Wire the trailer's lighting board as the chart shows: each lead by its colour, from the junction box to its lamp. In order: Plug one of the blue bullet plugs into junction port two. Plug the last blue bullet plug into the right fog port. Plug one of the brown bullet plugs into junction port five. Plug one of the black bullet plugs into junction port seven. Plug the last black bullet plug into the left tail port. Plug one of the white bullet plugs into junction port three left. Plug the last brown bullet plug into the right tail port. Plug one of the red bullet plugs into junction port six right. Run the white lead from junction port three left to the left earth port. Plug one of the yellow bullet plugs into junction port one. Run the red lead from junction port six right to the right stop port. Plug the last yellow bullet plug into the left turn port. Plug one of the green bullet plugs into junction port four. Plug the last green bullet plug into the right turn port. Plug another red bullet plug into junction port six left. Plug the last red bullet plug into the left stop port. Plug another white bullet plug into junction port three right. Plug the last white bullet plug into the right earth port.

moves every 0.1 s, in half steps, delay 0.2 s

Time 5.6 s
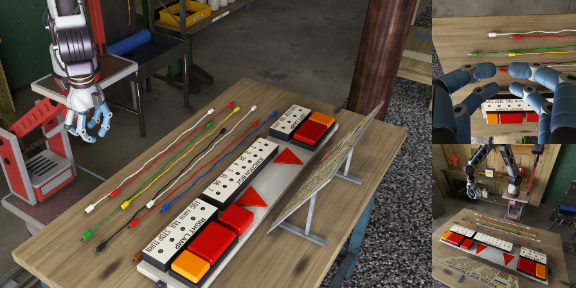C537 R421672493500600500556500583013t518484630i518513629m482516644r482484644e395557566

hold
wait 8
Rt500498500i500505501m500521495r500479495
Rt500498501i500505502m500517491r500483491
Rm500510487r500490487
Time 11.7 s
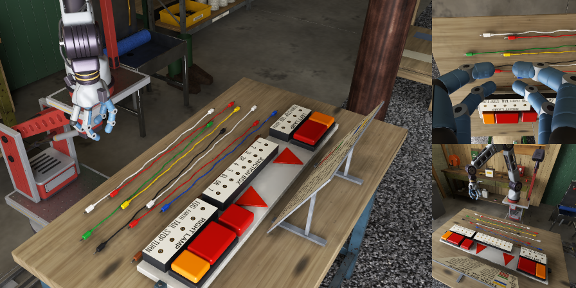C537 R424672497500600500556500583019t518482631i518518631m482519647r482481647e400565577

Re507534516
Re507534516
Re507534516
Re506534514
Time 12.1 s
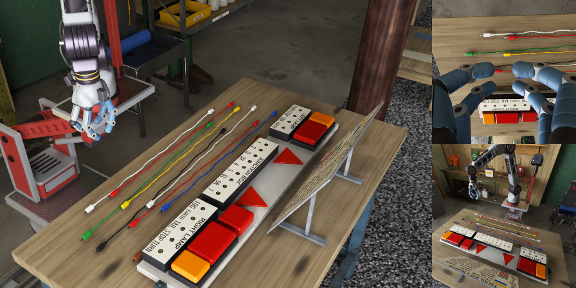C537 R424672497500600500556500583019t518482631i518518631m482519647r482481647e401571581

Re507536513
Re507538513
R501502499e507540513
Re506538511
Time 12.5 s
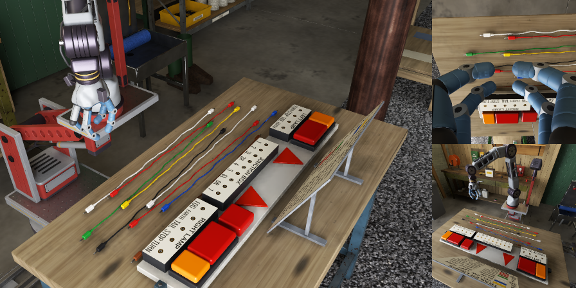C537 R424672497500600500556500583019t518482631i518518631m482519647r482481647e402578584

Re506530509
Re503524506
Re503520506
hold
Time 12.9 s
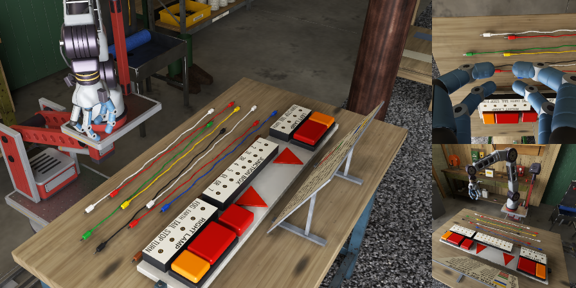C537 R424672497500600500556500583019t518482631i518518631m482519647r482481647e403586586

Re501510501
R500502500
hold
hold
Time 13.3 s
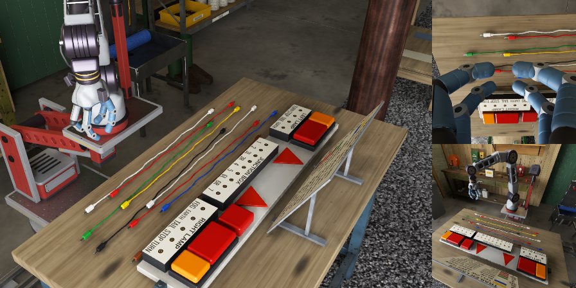C537 R424672497500600500556500583019t518482631i518518631m482519647r482481647e404589587

hold
hold
R515502513501504496500
R532502530503508489500
R551502551507512482500
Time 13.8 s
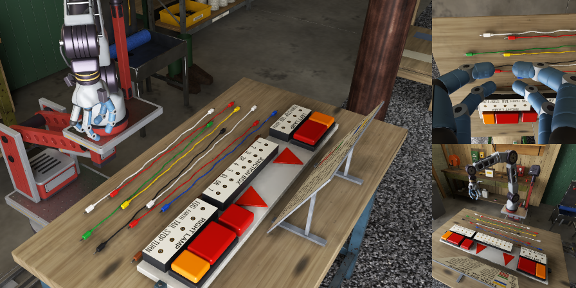C537 R424672497500600500556500583019t518482631i518518631m482519647r482481647e404589587

R565502563510516476500
R577504575516520473500
R586506581520522472500
R590510585523522472500
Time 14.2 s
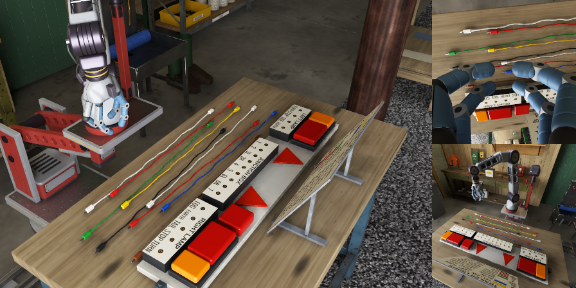C537 R433673506511599504562490578019t518482631i518518631m482519647r482481647e403588592

R591512587526522472500
R591516587528522475500
R590516585533520476500
R590518585537518480500
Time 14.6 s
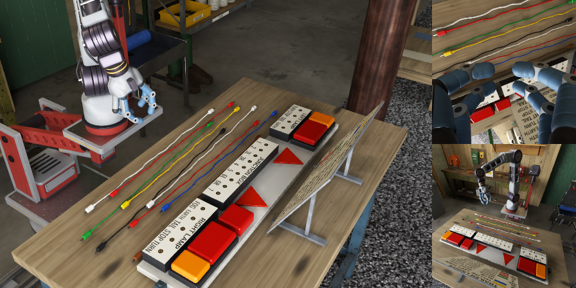C537 R452675524531594515569467565019t518482631i518518631m482519647r482481647e402587599

R591518584538518482500
R594520584541518485500
R593520583542518489500
R593522583545516492500
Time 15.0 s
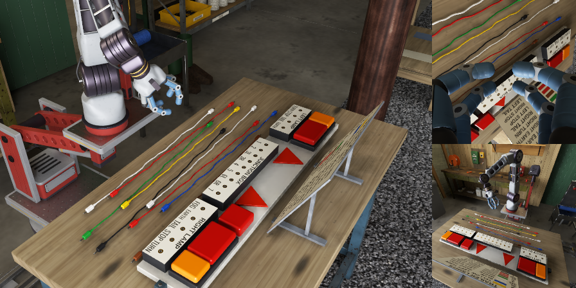C537 R471678542546583531570444544019t518482631i518518631m482519647r482481647e403587600

R594522584545514495500
R594524584545514497500
R594524584545514500500
R594524581545514503500
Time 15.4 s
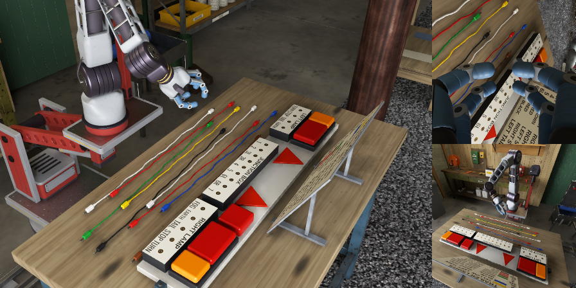C537 R490681560555568548571431517019t518482631i518518631m482519647r482481647e409588594

R596526580545512506500
R596528583545512509500
R596530583542512512500
R596530583541512513500
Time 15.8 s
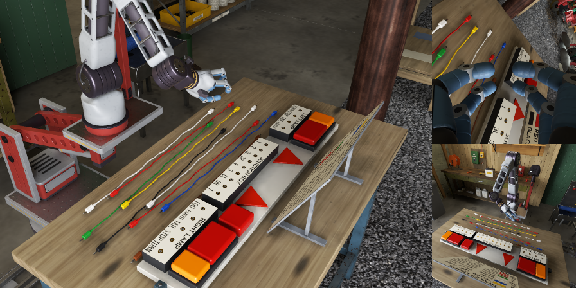C537 R509686577558553562573433489019t518482631i518518631m482519647r482481647e420591588

R597532581540514514500
R596534580540514514500
R594538581538514516500
R594544578537514517500
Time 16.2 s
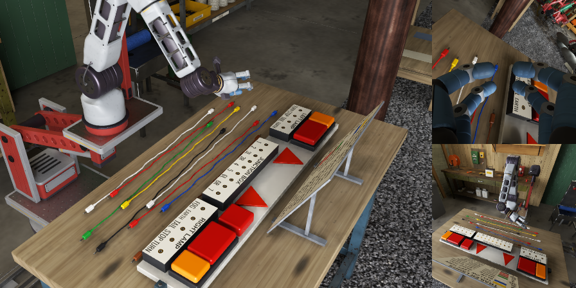C537 R528691594559540570577447465019t518482631i518518631m482519647r482481647e437597584

R591550578535516519500
R586564570535518521500
R576576563535518524500
R553584543531520526500
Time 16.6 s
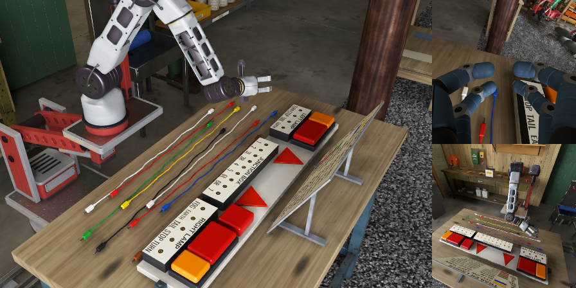C537 R547699611562529573578468446019t518482631i518518631m482519647r482481647e455606586

R530580521524518524500
R511564506514512517500
R504544501507506510500
R501520501
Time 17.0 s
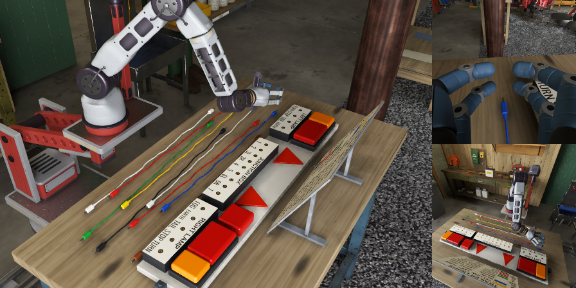C537 R558715620567525570573495432019t518482631i518518631m482519647r482481647e471617588

R500508500
hold
hold
R500520494
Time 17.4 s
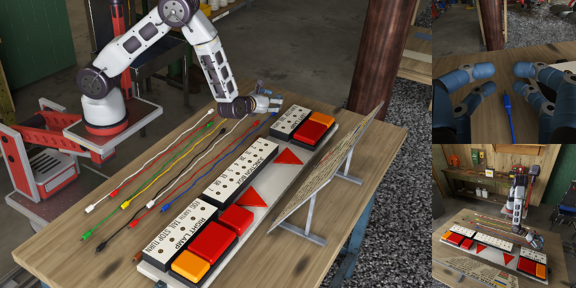C537 R559720620567526569572500430019t518482631i518518631m482519647r482481647e474621588

R500540492
R500550492499500501500
R500538497
R500530500
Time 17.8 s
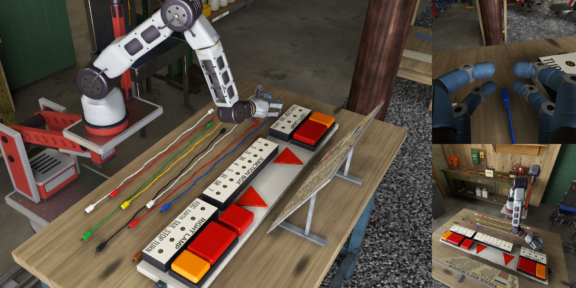C537 R559726619567526569572500430019t518482631i518518631m482519647r482481647e476624586

R500520500
R500512500
hold
hold
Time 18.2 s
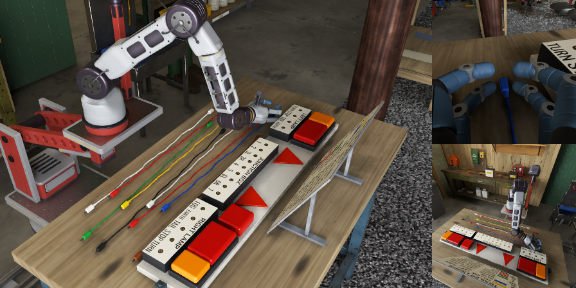C537 R559731619567527569572500430019t518482631i518518631m482519647r482481647e480628585

hold
Rm500483495r500517495
Rm500480492r500520492
Rm500481491r500519491
Rm500481490r500519490
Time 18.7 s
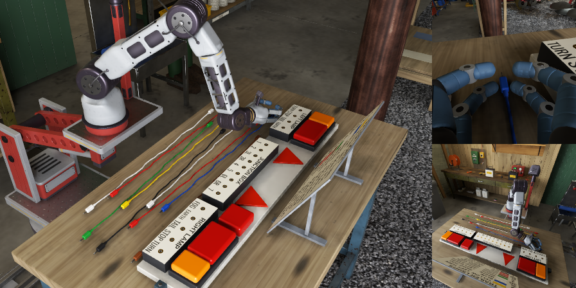C537 R559731619567527569572500430019t518483631i518518631m482512645r482488645e480628585

hold
hold
hold
hold
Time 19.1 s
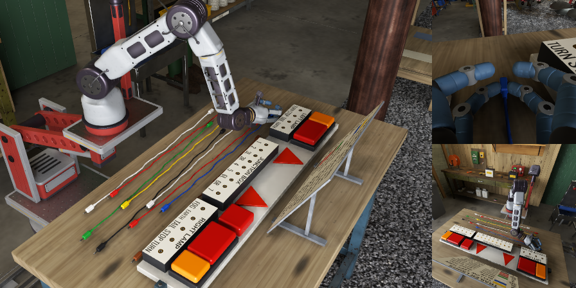C537 R559731619567527569572500430019t518482631i518518631m482511644r482488644e480628585

hold
hold
R499480501503498500500
R497456500504494501500
R497428497510484507500
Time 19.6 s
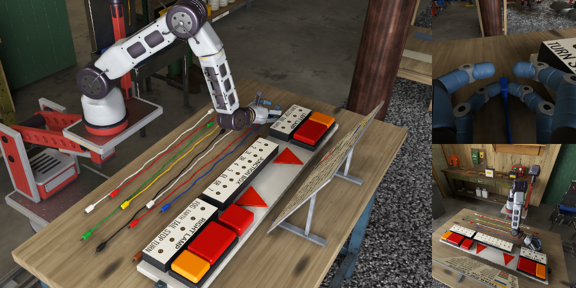C537 R559731619567527569572500430020t518482631i518518631m482511644r482489644e480628585

R500410494514476517500
R499390487513470527500
R494382475504470533500
R489390449494476540500
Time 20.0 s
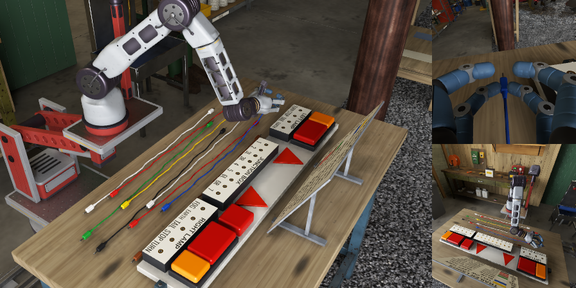C537 R558716619556526579579511440020t518482631i518518631m482511644r482488644e474622585

R486406426484484547500
R485432408476494552500
R485454400471504554500
R485472400467512552500
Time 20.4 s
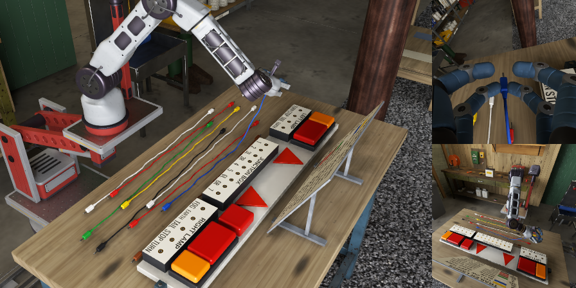C537 R555695607534544583581531450020t518482631i518518631m482511644r482488644e464613583

R485482405466516551500
R486492412464520549500
R486498415464524546500
R488500416462528544500
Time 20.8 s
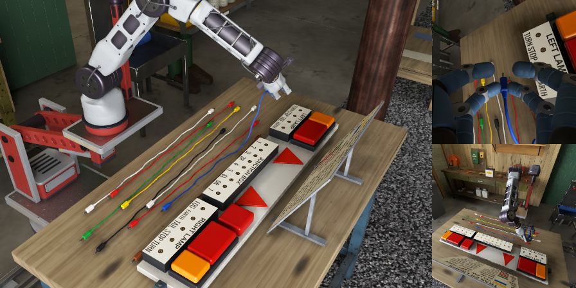C537 R552690587519571567562544435020t518482631i518518631m482511644r482489644e460610580

R486504418462532541500
R486508421462534538500
R486512424460536537500
R488520425460536534500
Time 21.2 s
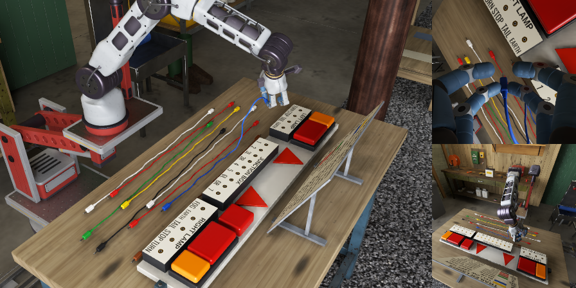C537 R549691568507590543533539414020t518482631i518518631m482511644r482489644e461612579

R489526426459538532500
R490538433459538532500
R490550445460534531500
R495562463469524528500
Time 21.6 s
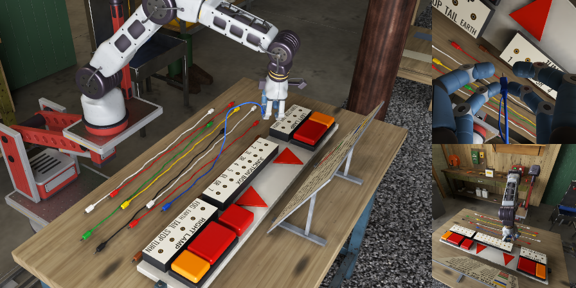C537 R546695552492598516502516401019t518482631i518518631m482511644r482489644e465615579

R497566480479516521500
R500558494491508514500
R499538499499502507500
R500520500
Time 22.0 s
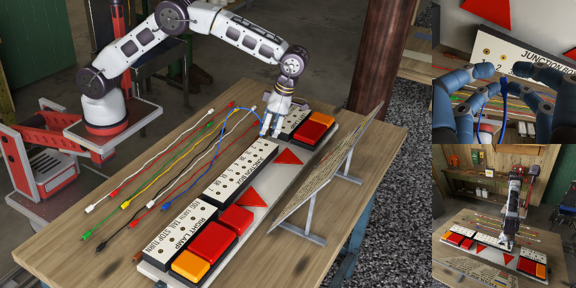C537 R545707544477597500484496401019t518482631i518518631m482511644r482488644e473623578

hold
hold
R506512500500500503500
R510524499500500506500
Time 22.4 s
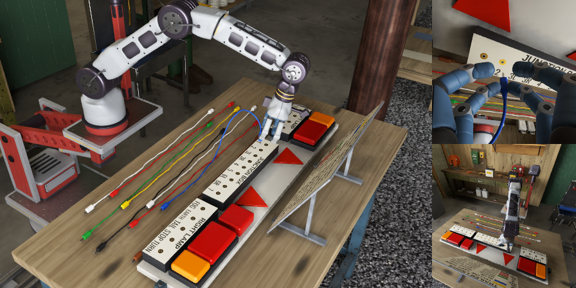C537 R544710544475597500484496401019t518482631i518518631m482511644r482488644e475626578

R508532500
R503526500
R500526500
R500526500
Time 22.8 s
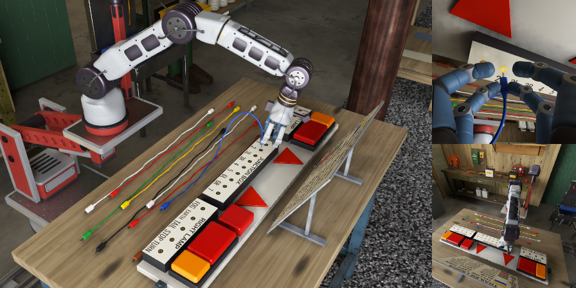C537 R546715544472596500485495401019t518482631i518518631m482511644r482488644e478629577

R497526500
R497528500
R497530500
R497530500
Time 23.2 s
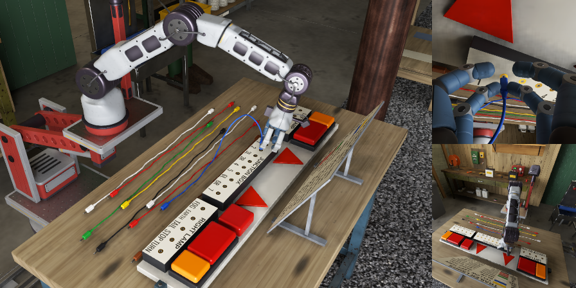C537 R546719544472596500485495401019t518482631i518518631m482511643r482489644e479631577

R497524500
hold
R499512501
R500506500
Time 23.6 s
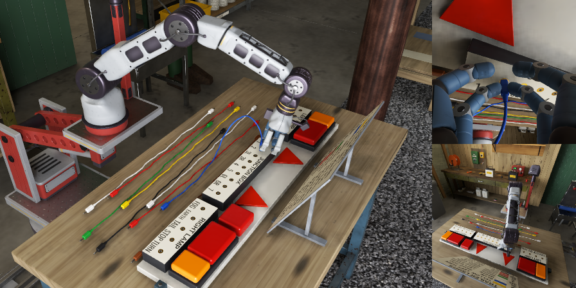C537 R546721544472596500485495401020t518482631i518518631m482511643r482490642e480632576

hold
hold
Rm500500498r500499498
Rm500509498r500491498
Rr500491498
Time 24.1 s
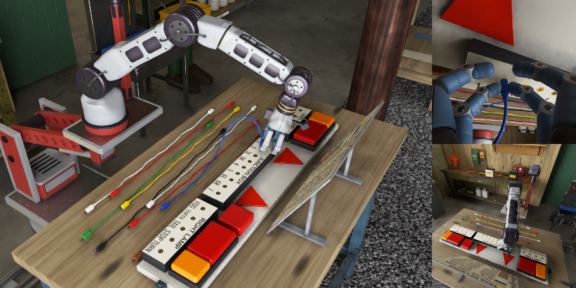C537 R546721544472596500485495401020t518482631i518518631m482512643r482489643e480632576

Rm500509498r500491498
Rm500506502r500493503
R500498500m500501504r500499504
Rm500496503r500504503
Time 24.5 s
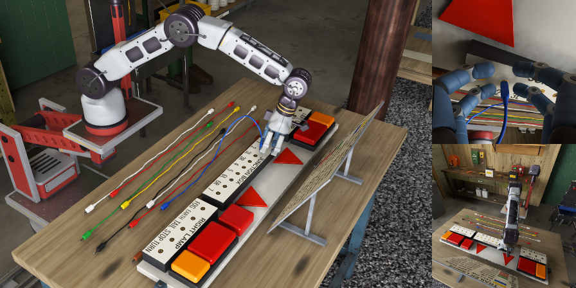C537 R545722544472596500485495401020t518482631i518518631m482521641r482480640e480632576

Rm500497503r500503503
hold
Rr500500502
Rr500500501
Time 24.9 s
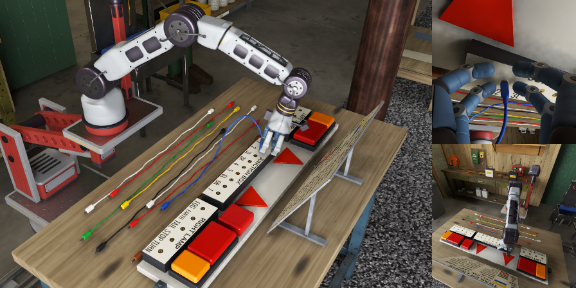C537 R545722544472596500485495401020t518482631i518518631m482520646r482480645e480632576

hold
R500498500r500500501
R503480500497500497500
R504458499497500491500
R504434499502504479500
R500424494506508466500
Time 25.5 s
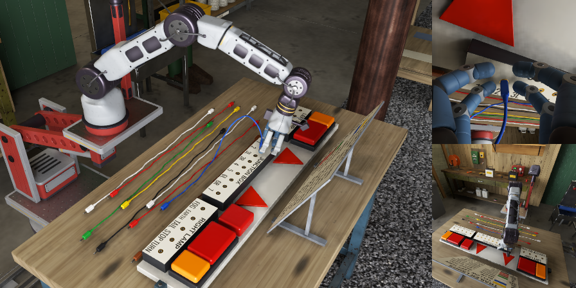C537 R546721544473596499485495401019t518482631i518518631m482520646r482480647e479631577

R490418487510516453500
R479420479513522445500
R462430467512532443500
R446442460509538446500
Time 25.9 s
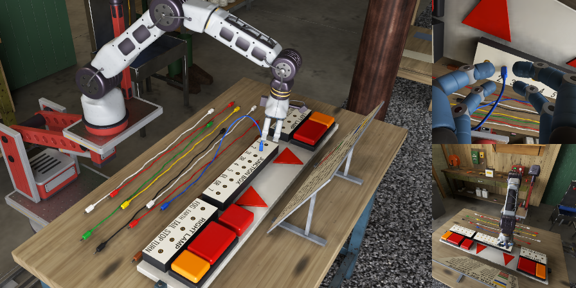C537 R546707543494600503479502402019t518482631i518518631m482520646r482480647e467617577

R434460453507544451500
R425472450505548453500
R421486449499550459500
R420492450495554463500
